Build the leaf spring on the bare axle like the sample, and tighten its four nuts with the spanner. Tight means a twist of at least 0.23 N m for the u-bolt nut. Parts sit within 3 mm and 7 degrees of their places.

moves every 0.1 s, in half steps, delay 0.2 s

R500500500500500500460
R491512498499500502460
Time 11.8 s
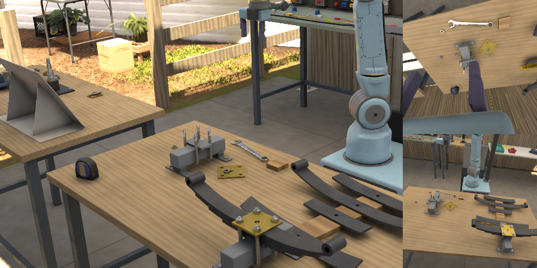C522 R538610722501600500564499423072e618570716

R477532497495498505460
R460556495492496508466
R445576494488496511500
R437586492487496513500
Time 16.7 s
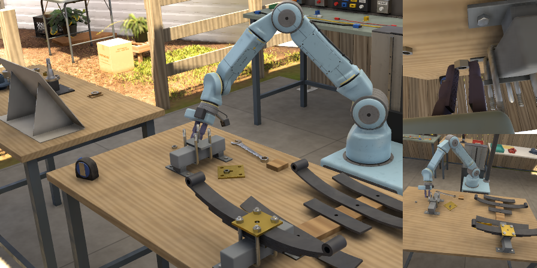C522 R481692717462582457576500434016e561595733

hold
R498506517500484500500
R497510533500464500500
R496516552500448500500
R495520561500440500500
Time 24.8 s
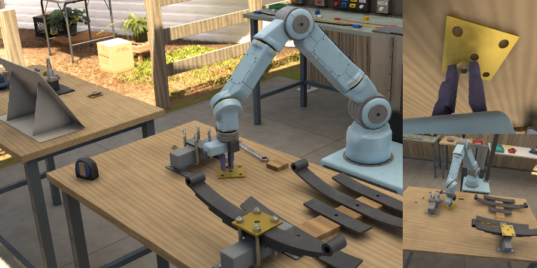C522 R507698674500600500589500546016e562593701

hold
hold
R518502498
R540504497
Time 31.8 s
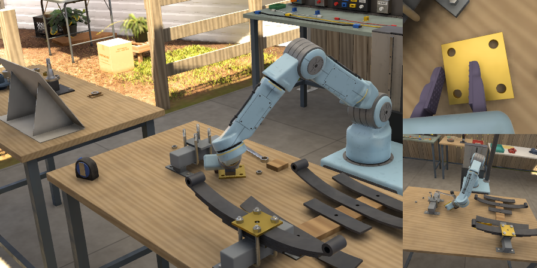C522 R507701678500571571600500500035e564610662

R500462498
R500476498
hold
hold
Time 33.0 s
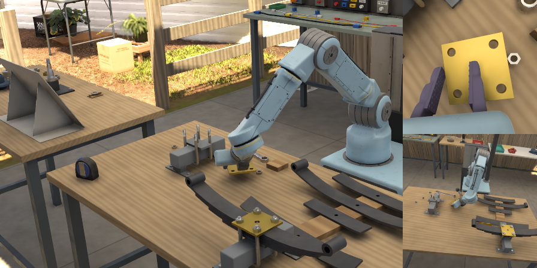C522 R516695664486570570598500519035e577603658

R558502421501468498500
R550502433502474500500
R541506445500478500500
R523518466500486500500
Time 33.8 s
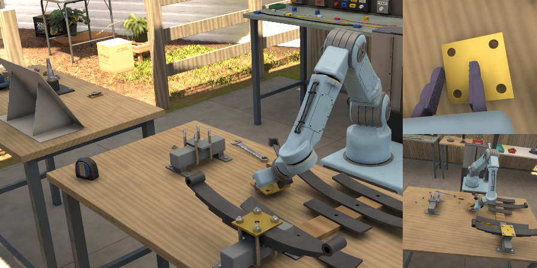C522 R533700641465570562587499550035e588604649

R500512500
hold
hold
R500498500
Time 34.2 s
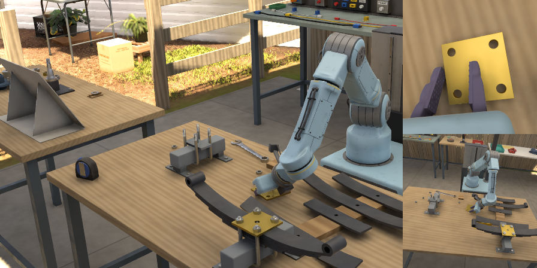C522 R533702641465570562587499549035e588605648

hold
hold
hold
R500500500500500500511
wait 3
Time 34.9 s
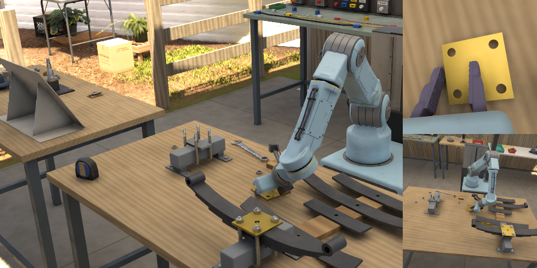C522 R533702641465570562587500549044e588605648

hold
R502488500
R504472499498498499509
R515470486493498496500
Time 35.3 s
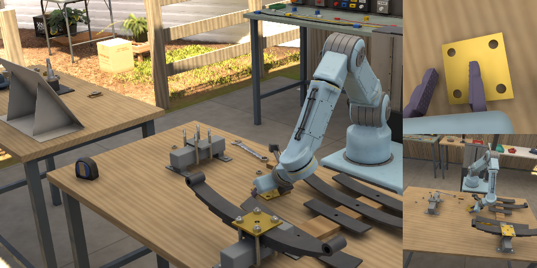C522 R533701641465570562587499550047e588605648

R530478470488498493500
R546484452481498488500
R560484441474498484500
R565486436473498482500
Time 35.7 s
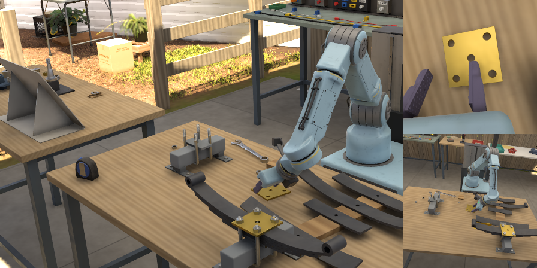C522 R541696633469579553586499551056e591599653

R567486433471496482500
R567486433471496482500
R569484433471498480500
R567486433471498480500
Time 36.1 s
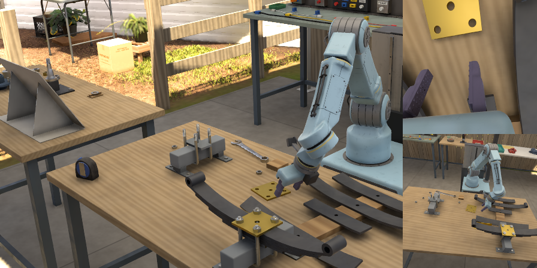C522 R554693620478591536584499553056e593595657

R565484434471498482500
R567484433471498482500
R567484435473496482500
R557488444476496485500
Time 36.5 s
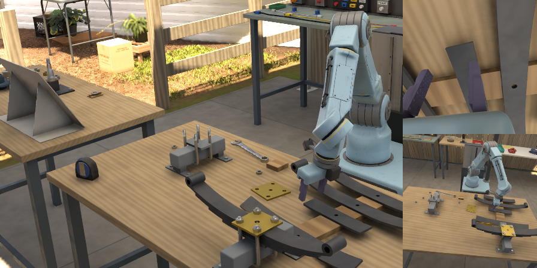C522 R570689603492599513583500555056e595592660

R545494455481498488500
R528504471488500491500
R513514485
R503514495498500499500
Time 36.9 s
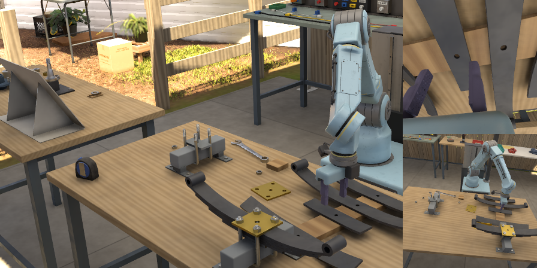C522 R578689595500600500582500557056e595592660

hold
R500500502
hold
hold
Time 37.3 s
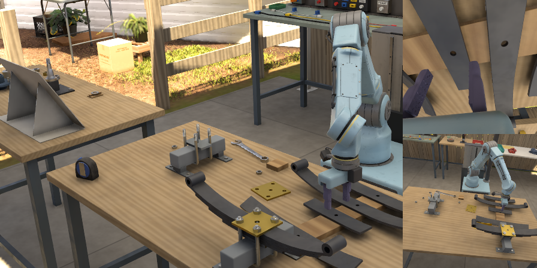C522 R578690595500600500582500557056e594592660

R498512500
R499528502
R499538502
R497538503
R496530499
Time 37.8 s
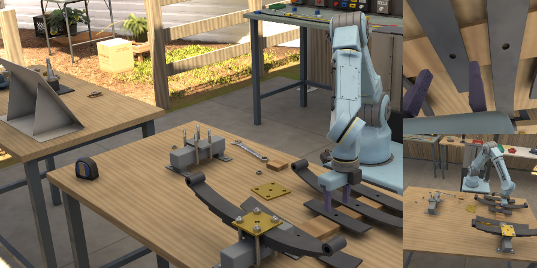C522 R578695595500600500582500557056e593594658

R495522497
R497510497
R498504499
hold
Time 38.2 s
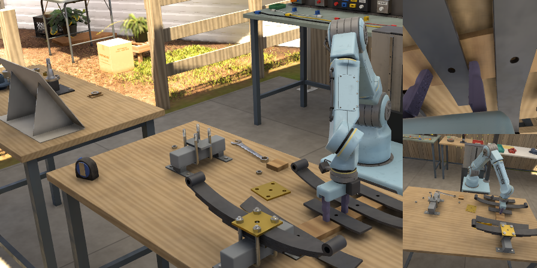C522 R577700595500600500582500557056e592597656

R500500500500500500460
R500500500500500500460
R500500500500500500460
R500500500500500500460
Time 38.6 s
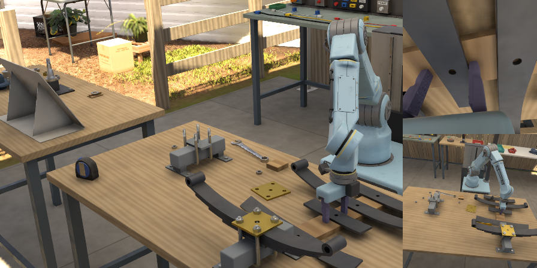C522 R577700595500600500582500557052e591597656

R500500500500500500490
R500500500500500500490
R500498500500500500490
R500484500
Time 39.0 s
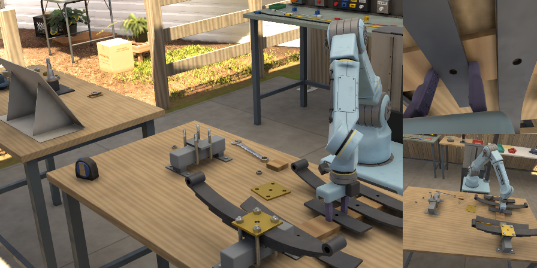C522 R577700595500600500582500557044e592597656

R500464502
R500454500
R500456500
R500474500
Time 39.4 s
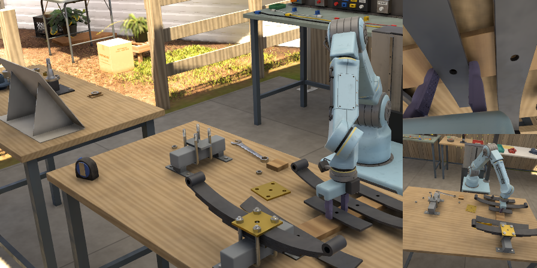C522 R577696595500600500582500557044e593594658

hold
hold
R498474500
R499448502
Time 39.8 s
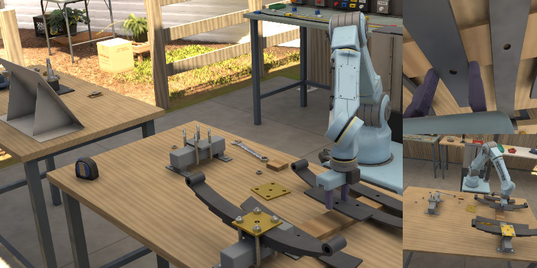C522 R577692595501600500582499557044e593593659

R494430508
R487426515
R476432528
R464444539
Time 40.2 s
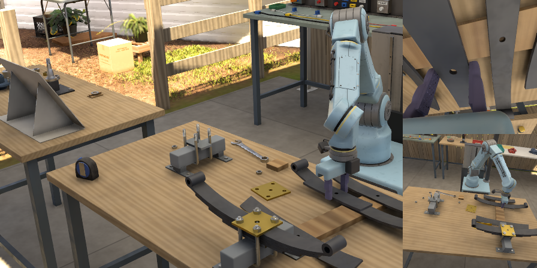C522 R576681596500600500582500557044e595588665

R452464552500498500500
R445478562
R437488574
R434494577500498502500
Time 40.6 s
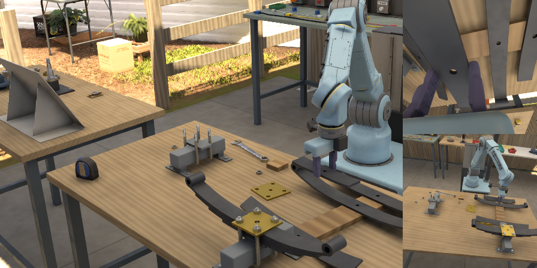C522 R566670607501600500582499557044e594584675

R432496577
R432494577498498500500
R430494578498498500500
R432494577500498502500
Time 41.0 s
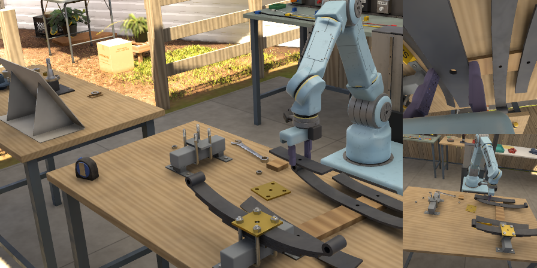C522 R554670622501600500581500558044e592581685

R433496575
R432494579
R432494577500498500500
R432494577
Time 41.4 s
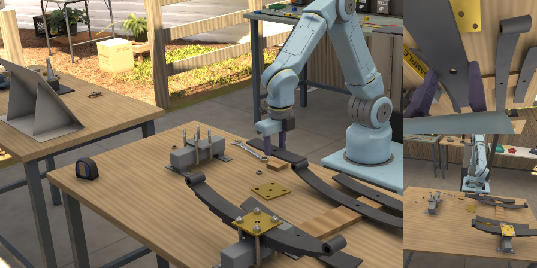C522 R539669639500600500580500559044e589580692

R432496577500498502500
R432494579
R432494577498498500500
R433496575
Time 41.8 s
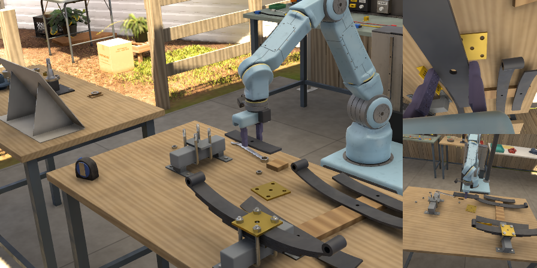C522 R524668656500600500579500561044e584580698

R430496578500498502500
R432494577500498502500
R434494577
R432494579500498500500
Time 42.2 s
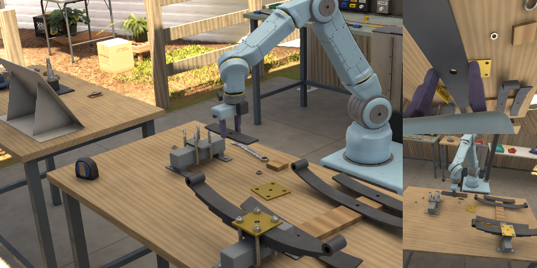C522 R509668673500600500578500562044e577583703

R432496579
R435496574
R443496564
R454500552500498502500
